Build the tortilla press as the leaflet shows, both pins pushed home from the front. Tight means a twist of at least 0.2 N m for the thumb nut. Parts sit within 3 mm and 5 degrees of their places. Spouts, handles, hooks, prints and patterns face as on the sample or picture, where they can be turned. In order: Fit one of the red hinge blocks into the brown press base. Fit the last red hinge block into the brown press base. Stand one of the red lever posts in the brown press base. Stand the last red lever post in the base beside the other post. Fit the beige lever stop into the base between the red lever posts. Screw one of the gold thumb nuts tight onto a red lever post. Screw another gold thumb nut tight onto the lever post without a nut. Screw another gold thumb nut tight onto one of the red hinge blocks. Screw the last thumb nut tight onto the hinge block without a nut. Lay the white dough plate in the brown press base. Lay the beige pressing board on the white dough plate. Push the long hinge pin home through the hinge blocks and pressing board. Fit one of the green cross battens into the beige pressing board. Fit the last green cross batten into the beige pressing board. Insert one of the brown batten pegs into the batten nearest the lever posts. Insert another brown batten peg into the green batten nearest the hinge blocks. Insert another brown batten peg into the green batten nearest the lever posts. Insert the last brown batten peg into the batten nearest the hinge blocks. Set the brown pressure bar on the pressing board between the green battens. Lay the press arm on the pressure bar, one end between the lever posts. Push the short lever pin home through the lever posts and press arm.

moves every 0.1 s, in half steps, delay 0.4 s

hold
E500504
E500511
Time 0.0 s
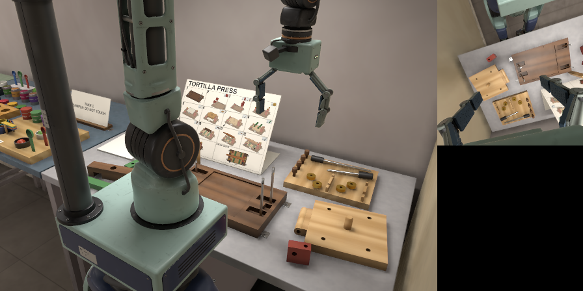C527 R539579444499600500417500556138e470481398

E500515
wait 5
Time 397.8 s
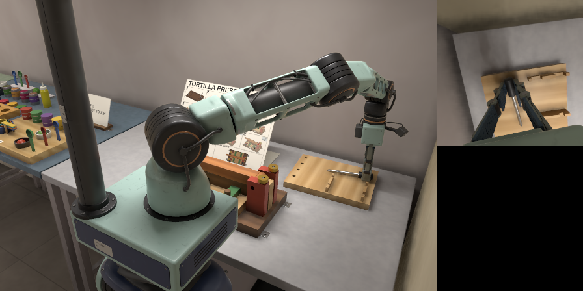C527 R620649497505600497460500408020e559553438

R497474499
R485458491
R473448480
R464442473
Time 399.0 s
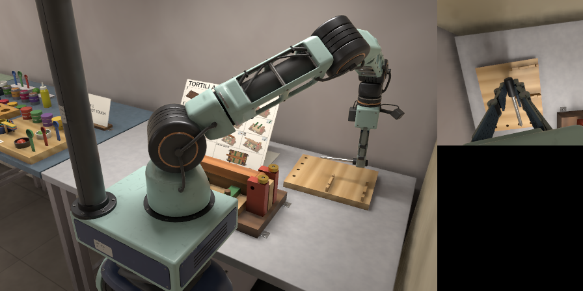C527 R610632490505600497460500408020e556533426

B496503500
B489510500
B481517500
B475523500
B470528501
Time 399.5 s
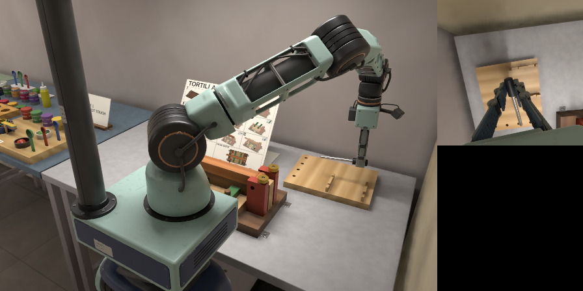C527 R610632490505600497460500408020e556533426

B466531501
R498498501 B463533501
B463533500
B465532500
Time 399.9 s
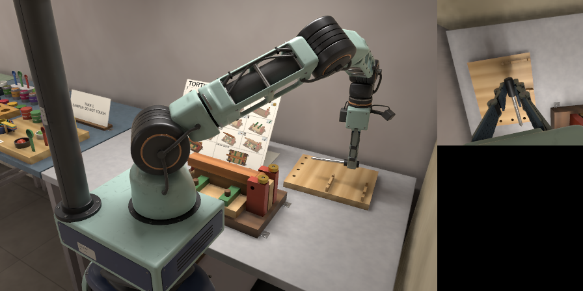C527 R598632487505600497460499408020e542533422

B469529500
B473525501
B479519501
B486512500
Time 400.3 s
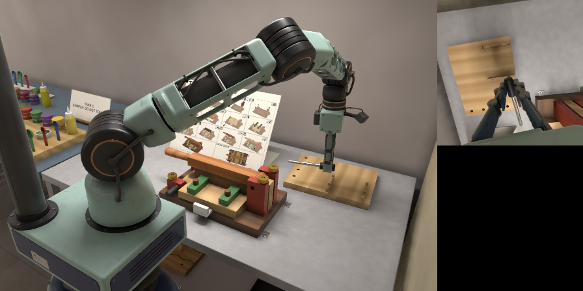C527 R577632482505600497461500408020e521533417

B494505500
hold
hold
hold
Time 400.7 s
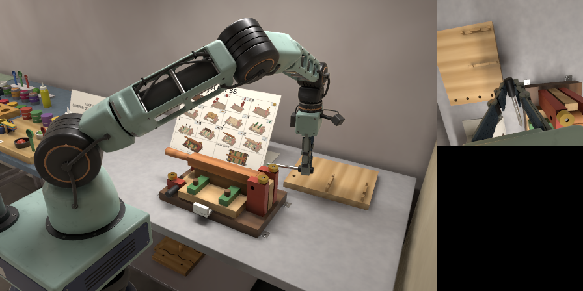C527 R562632478505600497461500408020e508533414

hold
hold
hold
R500484500
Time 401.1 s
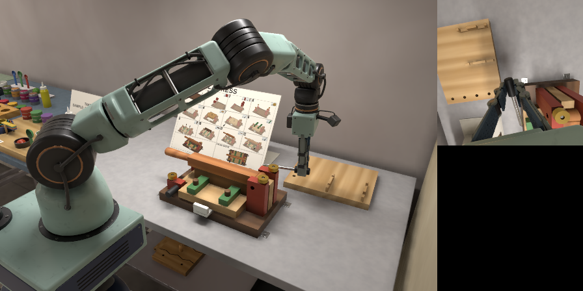C527 R561632478505600497461500408020e508533414

R500466500
R500444500
R496430498500502500500
R485424488500512500500
R471430473501524502500
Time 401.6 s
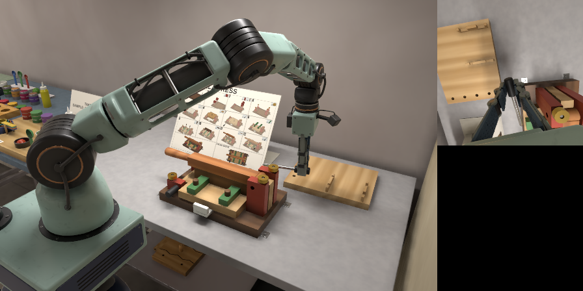C527 R561630478505600497461500408020e507531413

R451454453499540503500
R436478436500554504500
R427494430502562503500e455434448
R425500429502564503500
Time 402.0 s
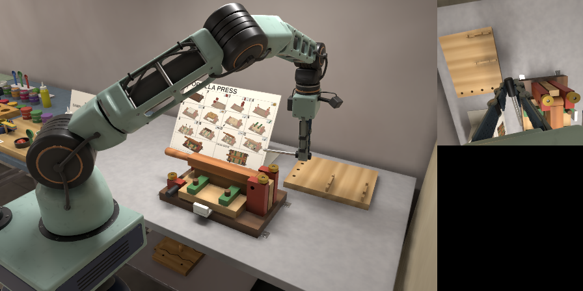C527 R558613475505600498453500412020e502522410

R426504431500562504500
R426504431500562504500
R426504431501562502500
R425502429501564502500
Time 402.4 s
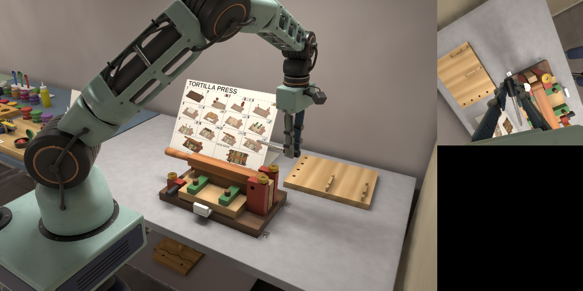C527 R545611463503600497423501436020e492506399

R425502429502564503500
R427502430502562503500
R427502430501562502500
R428506432501560502500
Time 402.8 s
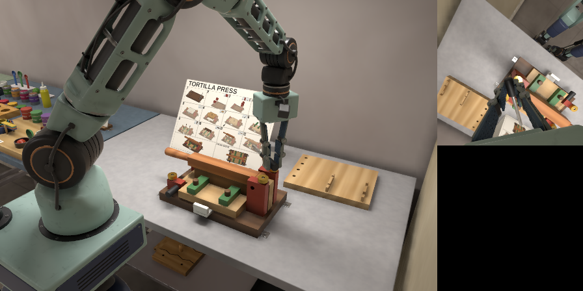C527 R526612445501600498401501485020e475494393

R435520439501554502500
R448538448500546500500
R468558468498528501500
R487570487e557518490
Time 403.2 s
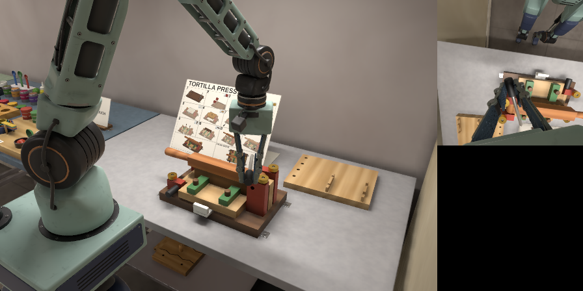C527 R510612430500600500405500532020e456485392

R499560498e561520492
R500540500500500500500
R498520501
R498506501
